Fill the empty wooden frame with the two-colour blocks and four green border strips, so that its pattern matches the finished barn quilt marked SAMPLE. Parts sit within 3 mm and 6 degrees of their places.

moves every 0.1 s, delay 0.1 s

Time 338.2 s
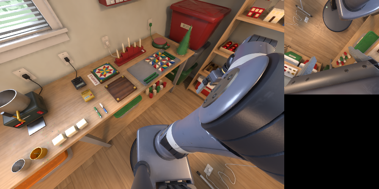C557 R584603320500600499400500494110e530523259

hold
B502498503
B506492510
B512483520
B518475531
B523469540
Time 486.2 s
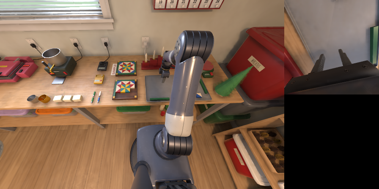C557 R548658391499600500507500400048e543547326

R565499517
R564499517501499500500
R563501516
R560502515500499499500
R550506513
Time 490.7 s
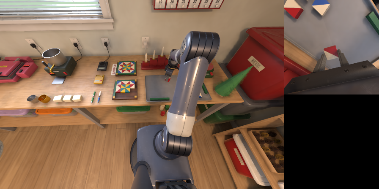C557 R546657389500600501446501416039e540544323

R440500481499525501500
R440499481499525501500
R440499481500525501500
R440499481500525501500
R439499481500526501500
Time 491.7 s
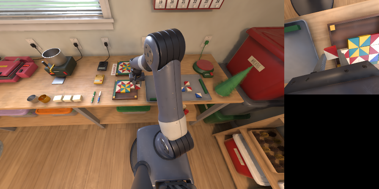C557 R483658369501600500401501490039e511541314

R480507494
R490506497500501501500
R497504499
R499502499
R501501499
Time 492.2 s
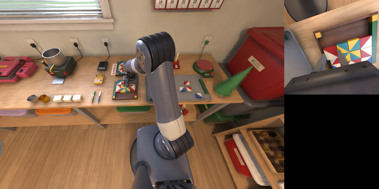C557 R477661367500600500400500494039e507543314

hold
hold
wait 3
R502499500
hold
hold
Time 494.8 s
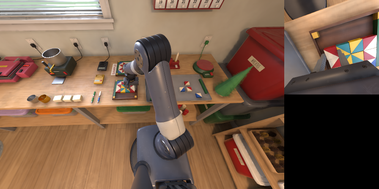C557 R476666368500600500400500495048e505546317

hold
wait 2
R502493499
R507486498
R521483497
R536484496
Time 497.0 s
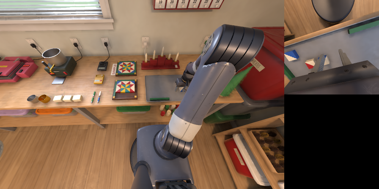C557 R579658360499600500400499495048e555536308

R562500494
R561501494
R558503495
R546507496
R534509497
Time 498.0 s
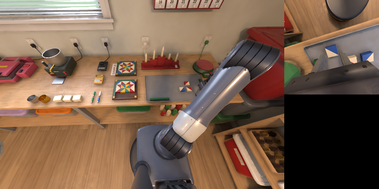C557 R615664357500600500400500495048e575546311

hold
hold
hold
R499500499
R498500499
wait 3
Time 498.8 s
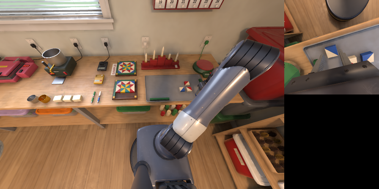C557 R615664357500600500400500495048e575546311

R499504500500501500500
R499508499
R499509499500501500500
R499507499
R499504500
R500502500
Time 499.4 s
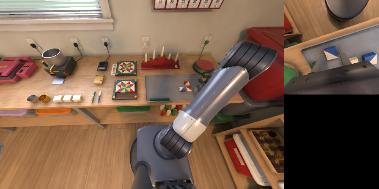C557 R614668357500600500400500497048e576548312

R500501499
hold
hold
R500499500500500500488
hold
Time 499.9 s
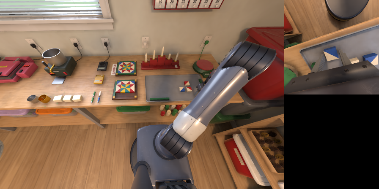C557 R615668357500600500400500497048e576548312

hold
hold
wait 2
R499492499
R497485499
R485478499
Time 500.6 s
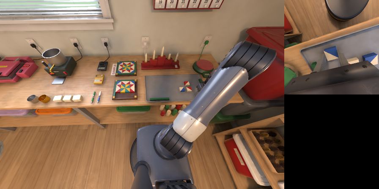C557 R614665357500600500400500497039e575546311

R470475500
R454481500
R443490500
R438496500
R436498500500499501500
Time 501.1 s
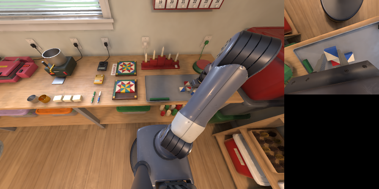C557 R593657357501600500400501497039e559537306

R435500500
R437500500
R437500500
R436500500
R436500500
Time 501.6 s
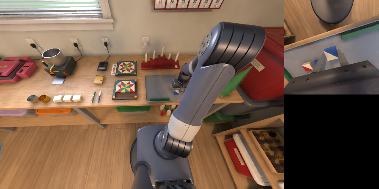C557 R558657356501600500400501496039e543532304

R436500500500499501500
R437499501
R436499500
R436500500
R436500501
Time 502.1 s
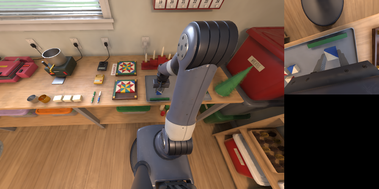C557 R520657356501600500400501495039e528532304

R437500501
R437500500500499501500
R437500500
R436499501
R437499501
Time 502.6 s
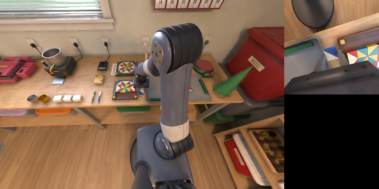C557 R489657356501600500400501495039e513535305

R437500501
R438501501500499502500
R442502500
R452504500
R464506501
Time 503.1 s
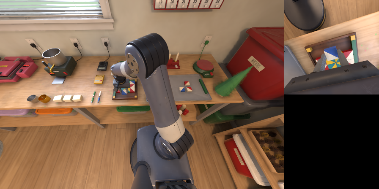C557 R454658355500600500400500494039e497543307

R479507501
R489507500
R496505500
R499502500
hold
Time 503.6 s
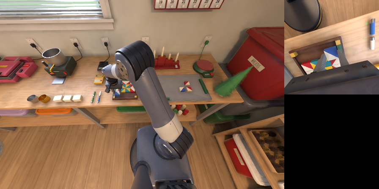C557 R447661355500600500400500494039e492547309

hold
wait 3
R502500499
R503499499
hold
R501499500
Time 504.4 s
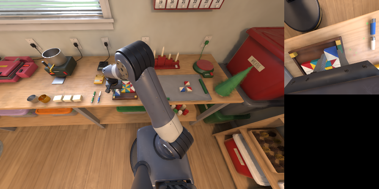C557 R448661355500600500400500494039e493547309

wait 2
R501501500
R501503500500501500500
R500506500
R500507500
R501506499
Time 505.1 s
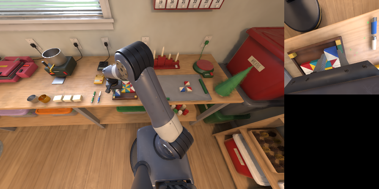C557 R448664356500600500400500495039e492548310

R501505499
hold
R501501500
hold
hold
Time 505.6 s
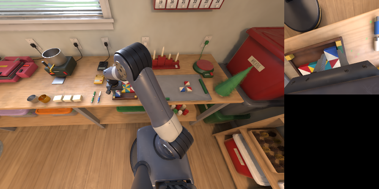C557 R448666356500600500400500495039e491549311

hold
R500500500
R499500501
R499500501
R500499500500500500509
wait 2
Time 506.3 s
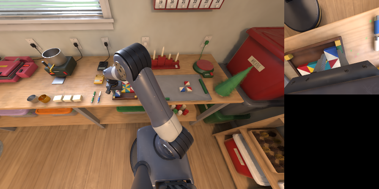C557 R447666356500600500400500495039e491550311

hold
hold
hold
hold
hold
R503493500
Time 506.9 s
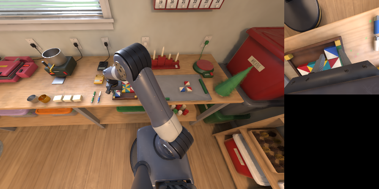C557 R447666356500600500400500495048e491550311

R507486501
R521482503
R536483506
R550489509500501500500
R558494511
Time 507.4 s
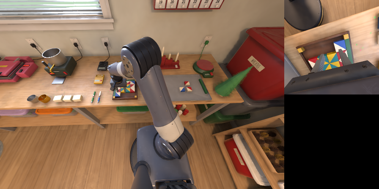C557 R461659359500600500400500495048e500543310

R562497512
R563499512500501499500
R562500512
R563500512
R562499512
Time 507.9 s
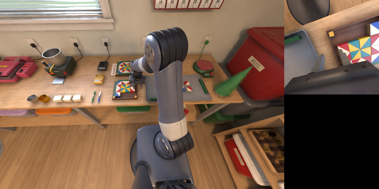C557 R495658367500600500400500497048e517538312

R563499512501501499500
R563500512
R563499512500501499500
R563499512
R563499513
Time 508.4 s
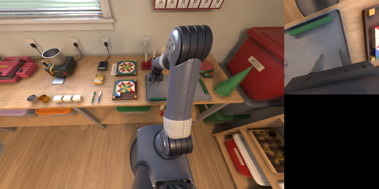C557 R528658374500600500400500498048e532538315

R562500513500501499500
R562500512
R563500512
R563500512501501500500
R562499512
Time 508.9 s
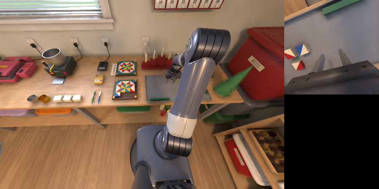C557 R562658381499600500400499499048e548542320

R562499512500501499500
R560501511
R556504511500501499500
R546507509
R533509506
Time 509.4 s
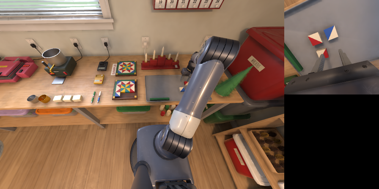C557 R594661388500600500400500501048e563552325

R520509503
R509507501
R503505500
R501503500
hold
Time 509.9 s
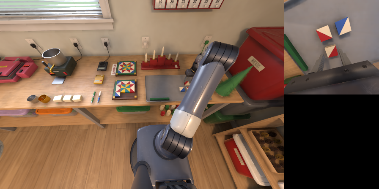C557 R598664389500600500400500501048e567556327

hold
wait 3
R498499499
hold
hold
hold
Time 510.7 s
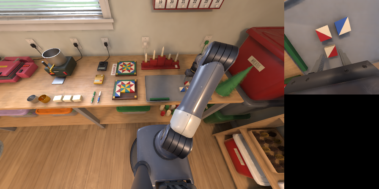C557 R598664389500600500400500501048e567556327

R500504499500501500500
R500509499
R500509499500501500500
R500506499
R500504499
hold
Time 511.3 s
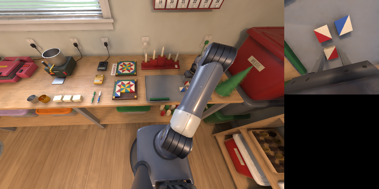C557 R598668389500600500400500502048e567558329

R499501499
R499500499500500500488
hold
hold
hold
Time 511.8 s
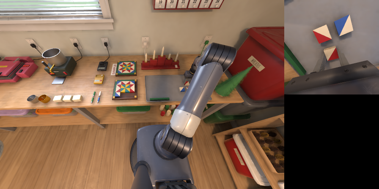C557 R598668389500600500400500502039e567558329

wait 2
R500492499
R497483498
R485477496
R469475493
R453481489
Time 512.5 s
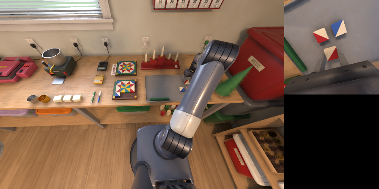C557 R589659387500600500400500502039e562551325

R442489486500499500500
R438496486
R437498486500499501500
R437499485500498501500
R437500485
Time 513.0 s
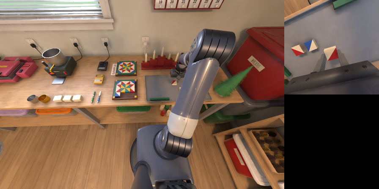C557 R558657380501600500400501500039e546541318

R437500486
R437500486500499501500
R436499486500498501500
R437499486
R437499486500499501500
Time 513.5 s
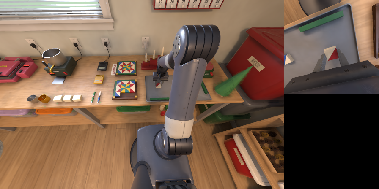C557 R524657372501600500400501498039e530537313

R437500486
R436500485500499501500
R438500486500498501500
R437499486
R436500486499499500500
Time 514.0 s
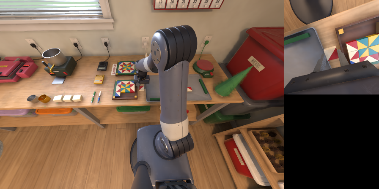C557 R490657363501600501400501496039e514537309

R438500486
R441502487500499501500
R451504489
R463506492500499501500
R478507495
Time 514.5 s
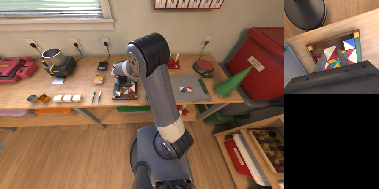C557 R461659357501600500400501494039e500542308

R489507497
R496504499
R499502500
R500501500
hold
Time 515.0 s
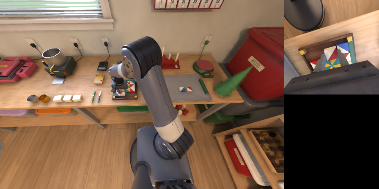C557 R458661356501600500400501494039e497544309

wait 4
R503499500
hold
hold
hold
R501501500
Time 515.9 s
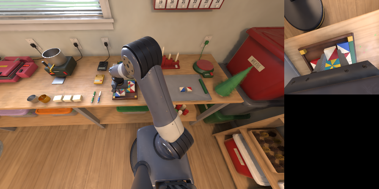C557 R458661356501600500400501494039e498544309

R501504500500501500500
R501506500
R501507499
R501506499
R501505499
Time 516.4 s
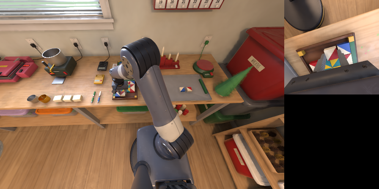C557 R458665356501600500400501495039e496545310

R501503500
R501502500
hold
hold
hold
R499499500
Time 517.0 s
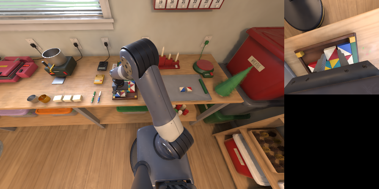C557 R458666356501600500400501495039e496546311

R498499501
R499499501
R500499500500500501509
hold
R501499499500500500500
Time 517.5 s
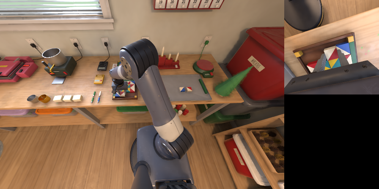C557 R457666357500600500400500495048e496546311

hold
hold
hold
R503493500
R508486500
R522482501
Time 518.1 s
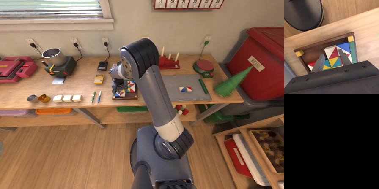C557 R458663357500600500400500495048e497545310

R537484503
R552488505
R560494505
R563498506
R564499506
